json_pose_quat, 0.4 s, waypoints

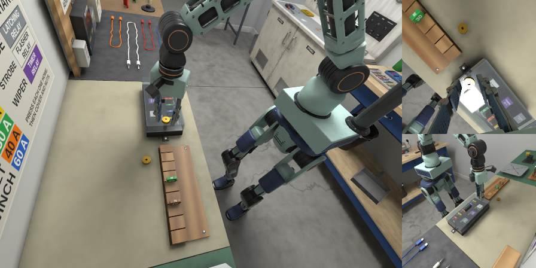R 566 -117 969, 0 0 -100, 82 -57 0, 40. Base. Camera 722 289 1445, -40 -50 -77, -90 38 21
{"arm": {"position": [0.566, -0.117, 0.969], "rotation": [0.001, 0.886, 0.464, -0.002], "gripper": 0.040}, "base": [0.000, 0.000, 0.000]}

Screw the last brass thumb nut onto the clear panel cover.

{"arm": {"position": [0.577, -0.106, 0.995], "rotation": [-0.002, 0.828, 0.560, -0.005], "gripper": 0.046}}
